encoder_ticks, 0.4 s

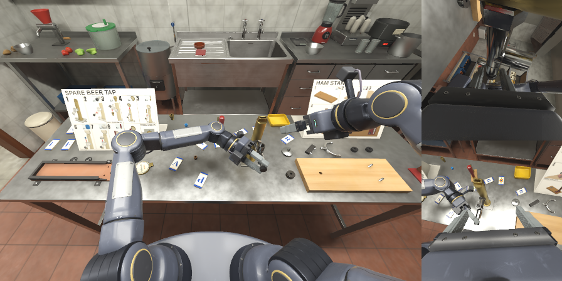R joints -27 -21 -15 108 -22 59 -5, 389 -270 333, 59 16 -79, 26 -97 0, 110. L joints 9 80 62 83 -2 58 7, 365 -191 150, -60 -77 -20, 0 -25 97, 37. Torso joints 527. Base. Head 0 49. Camera 51 -2 658, 66 0 -75, 0 -100 0
1745,1804,1875,3279,1798,2714,1990,110,2154,2954,2751,2989,2030,2703,2130,37,527,0,0,2048,2048,2603

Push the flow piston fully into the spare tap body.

1745,1804,1875,3279,1798,2714,1990,110,2234,2871,2760,3252,2038,2327,2145,37,527,0,0,2048,2046,2603
